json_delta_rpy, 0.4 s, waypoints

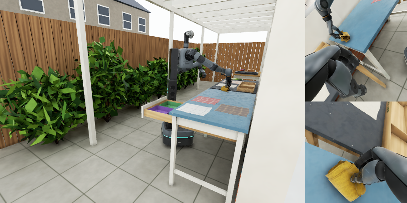R 649 -42 865, -25 -20 -95, 72 61 -32, 8, tips 17 43 125, 26 70 125, 6 64 124, -13 48 121. L 416 338 944, -2 -1 -100, -43 90 0, 52, tips 17 -13 124, 27 -81 125, 6 -81 124, -16 -81 121. Base. Camera -473 -2201 1297, 4 96 -29, 100 -4 1

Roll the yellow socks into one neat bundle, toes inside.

{"right": {"position": {"x": 10.3, "y": 6.4, "z": -17.3}, "rotation": {"roll": -4.0, "pitch": 3.8, "yaw": 0.8}, "grip": 0.06, "thumb": {"thumb_x": 0.4, "thumb_y": -6.7, "thumb_z": -1.8}, "index": {"index_x": -0.2, "index_y": -2.2, "index_z": -0.4}, "middle": {"middle_x": 0.0, "middle_y": 3.5, "middle_z": -0.2}, "ring": {"ring_x": -1.9, "ring_y": 19.6, "ring_z": -0.1}}, "left": {"position": {"x": -0.4, "y": 0.0, "z": 0.0}, "rotation": {"roll": -0.1, "pitch": 0.0, "yaw": 0.0}, "thumb": {"thumb_x": 0.1, "thumb_y": -0.1, "thumb_z": 0.0}, "index": {"index_x": -0.3, "index_y": -0.2, "index_z": 0.0}, "middle": {"middle_x": 0.0, "middle_y": -0.1, "middle_z": 0.0}, "ring": {"ring_x": -0.1, "ring_y": -0.2, "ring_z": 0.0}}}
